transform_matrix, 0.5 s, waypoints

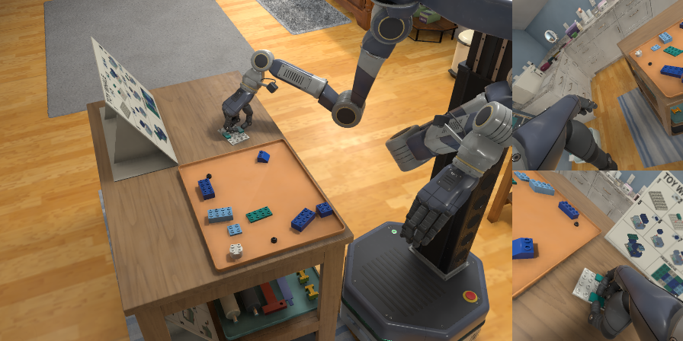R 423 -472 7, -1 4 -100, 100 -6 -1, 4, tips 18 33 107, 19 59 108, 7 45 63, -10 42 56, -22 42 51. L 381 238 180, 0 0 -100, -100 0 0, 96, tips 15 12 123, 21 -106 124, 4 -106 125, -13 -107 122, -28 -104 102. Camera 1009 638 920, -38 -66 -65, -84 53 -5
right matrix: 0.059 0.998 -0.011 0.423 0.997 -0.059 0.041 -0.472 0.041 -0.013 -0.999 0.007; gripper: 0.004; thumb: 0.018 0.033 0.107; index: 0.019 0.059 0.108; middle: 0.007 0.045 0.063; ring: -0.010 0.042 0.056; little: -0.022 0.042 0.051
left matrix: -0.001 -1.000 0.000 0.381 -1.000 0.001 -0.002 0.238 0.002 0.000 -1.000 0.180; gripper: 0.096; thumb: 0.015 0.012 0.123; index: 0.021 -0.106 0.124; middle: 0.004 -0.106 0.125; ring: -0.013 -0.107 0.122; little: -0.028 -0.104 0.102

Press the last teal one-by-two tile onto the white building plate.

right matrix: 0.059 0.998 -0.014 0.418 0.998 -0.059 0.032 -0.472 0.031 -0.016 -0.999 0.015; gripper: 0.006; thumb: 0.018 0.032 0.106; index: 0.018 0.062 0.108; middle: 0.007 0.044 0.068; ring: -0.010 0.040 0.060; little: -0.022 0.041 0.053
left matrix: 0.000 -1.000 -0.001 0.382 -1.000 0.000 0.001 0.238 -0.001 0.001 -1.000 0.180
